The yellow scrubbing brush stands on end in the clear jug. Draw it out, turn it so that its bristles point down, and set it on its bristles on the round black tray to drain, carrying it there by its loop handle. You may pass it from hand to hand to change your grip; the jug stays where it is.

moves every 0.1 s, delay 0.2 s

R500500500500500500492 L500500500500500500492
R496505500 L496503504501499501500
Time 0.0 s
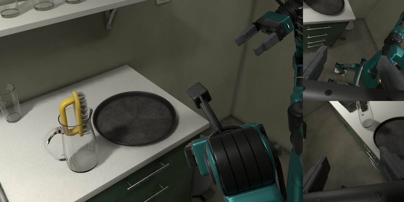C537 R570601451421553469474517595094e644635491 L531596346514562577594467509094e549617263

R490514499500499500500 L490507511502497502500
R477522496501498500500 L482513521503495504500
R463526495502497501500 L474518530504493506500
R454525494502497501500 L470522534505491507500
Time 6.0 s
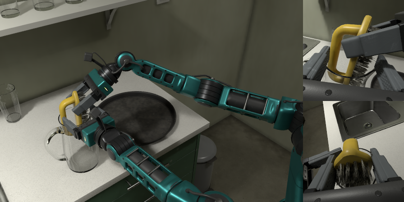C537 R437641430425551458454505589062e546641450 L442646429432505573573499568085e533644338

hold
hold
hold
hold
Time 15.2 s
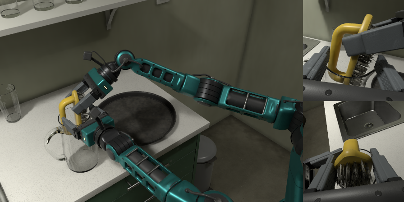C537 R437640430425551457453506588062e546641450 L441646429432505573573499568085e533644338

R500490500
hold
hold
hold
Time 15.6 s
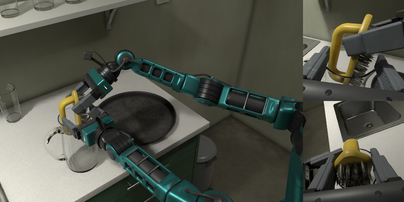C537 R437640430425551457453506588062e546640449 L441646429432505573573499568085e533644338

hold
hold
hold
hold
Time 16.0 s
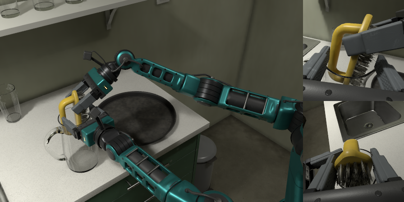C537 R437640430425551457453506588062e546640449 L441646429432505573573499568085e533644338

R500490500
hold
hold
hold
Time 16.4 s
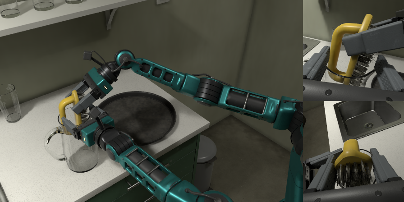C537 R437640430425551457453506588062e546640449 L441646429432505573573499568085e533644338

hold
hold
hold
hold
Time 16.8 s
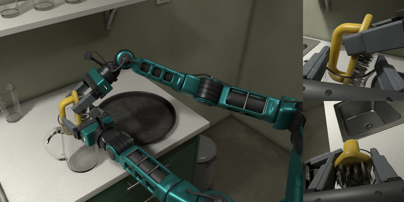C537 R437640430425551457453506588062e546640449 L441646429432505573573499568085e533644338

hold
hold
hold
hold
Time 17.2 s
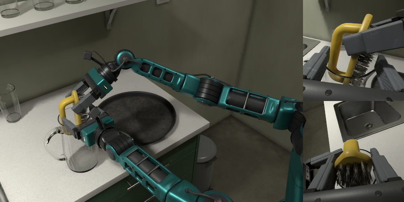C537 R437640430425551457453506588062e546640449 L441646429432505573573499568085e533644338

hold
hold
hold
hold
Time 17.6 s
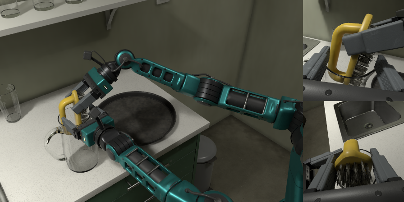C537 R437640430425551457453506588062e546640449 L441646429432505573573499568085e533644338

hold
hold
hold
hold
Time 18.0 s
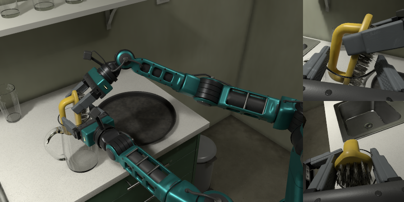C537 R437640430425550457453506588062e546640449 L441646429432505573573499568085e533644338

hold
hold
hold
hold
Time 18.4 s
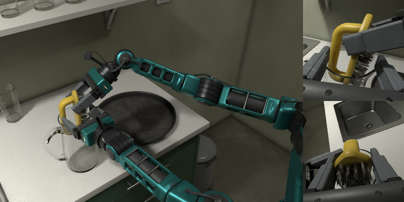C537 R437640430425550457453506588062e546640449 L441646429432505573573499568085e533644338

hold
hold
hold
hold
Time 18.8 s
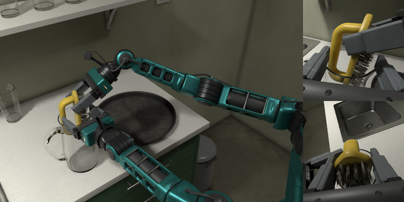C537 R437640430425550457453506588062e546640449 L441646429432505573573499568085e533644338

hold
hold
hold
hold
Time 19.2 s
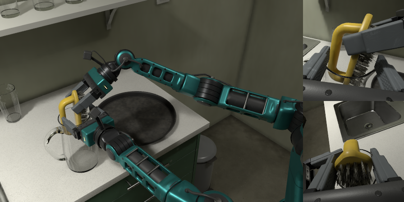C537 R437640430425550457453506588062e546640449 L441646429432505573573499568085e533644338

hold
hold
R500491500
hold
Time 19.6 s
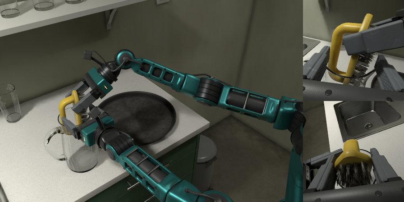C537 R437640430425550457453505588062e546640449 L441646429432505573573499568085e533644338

hold
hold
hold
hold
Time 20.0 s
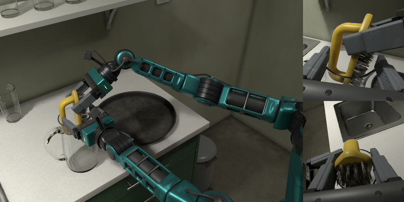C537 R437640430425550457453506588062e546640449 L441646429432505573573499568085e533644338

hold
R500490500
hold
hold
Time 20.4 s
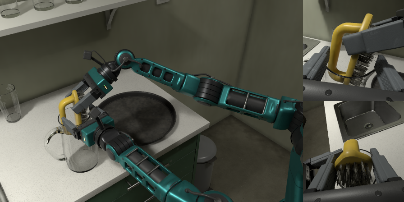C537 R437640430425550457453506588062e546640449 L441646429432505573573499568085e533644338

hold
hold
hold
hold
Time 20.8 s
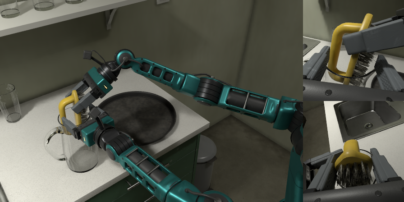C537 R437640430425551457453505588062e546640449 L441646429432505573573499568085e533644338

hold
hold
hold
hold
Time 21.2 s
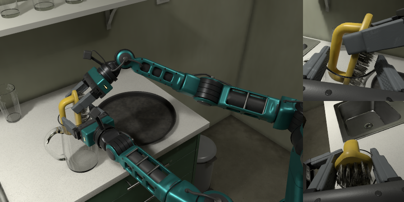C537 R437640430425550457453505588062e546640449 L441646429432505573573499568085e533644338

hold
hold
hold
hold
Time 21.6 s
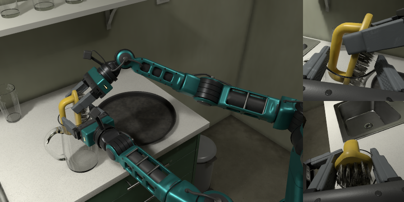C537 R437639430425550457453505588062e546640449 L441646429432505573573499568085e533644338

hold
hold
R500490500
hold
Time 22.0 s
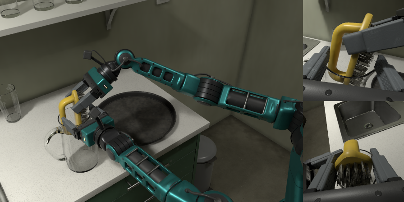C537 R437639430425550457453505588062e546640449 L441646429432505573573499568085e533644338

hold
R500491500
hold
hold
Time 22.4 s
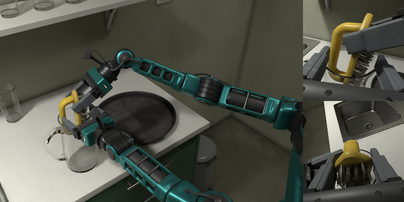C537 R437639430425551457453506588062e546640449 L441646429432505573573499568085e533644338

hold
hold
hold
hold
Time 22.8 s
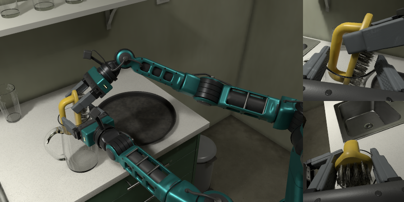C537 R437639430425551457453505588062e546640449 L441646429432505573573499568085e533644338

hold
hold
hold
hold
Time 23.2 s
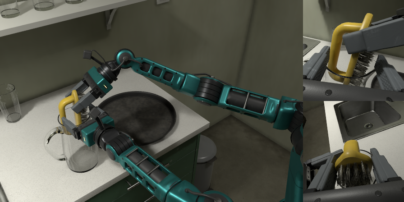C537 R437639430425550457453505588062e546640449 L441646429432505573573499568085e533644338

hold
hold
hold
hold
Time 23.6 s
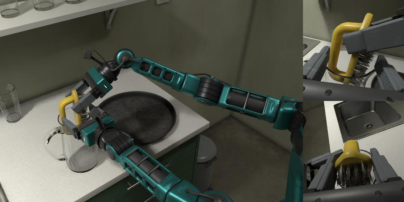C537 R437639430425550457453505588062e546640449 L441646429432505573573499568085e533644338

hold
hold
hold
hold
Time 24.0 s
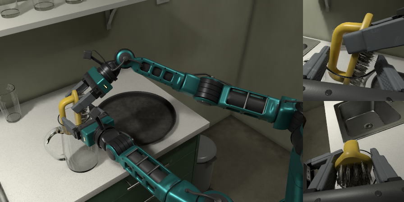C537 R437639430425550457453505588062e546640449 L441646429432505573573499568085e533644338

R500491500
hold
hold
hold
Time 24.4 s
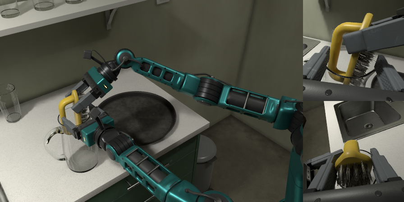C537 R437639430425550457453505588062e546640449 L441646429432505573573499568085e533644338

hold
hold
hold
hold
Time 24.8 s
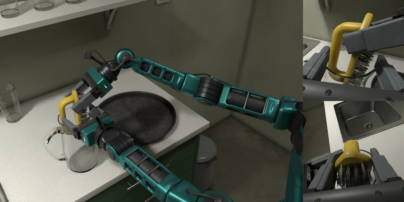C537 R437639430425550457453505588062e546640449 L441646429432505573573499568085e533644338

hold
hold
hold
R500490500
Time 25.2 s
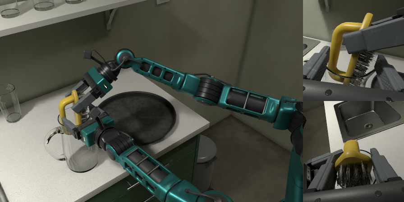C537 R437639430425550457453505588062e546640449 L441646429432505573573499568085e533644338

hold
hold
hold
R500490500
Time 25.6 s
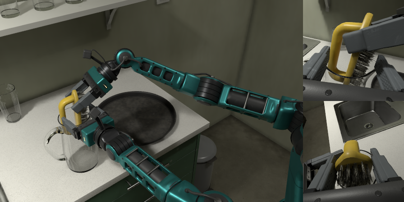C537 R437639430425551457453506588062e546639449 L441646429432505573573499568085e533644338

hold
hold
hold
hold
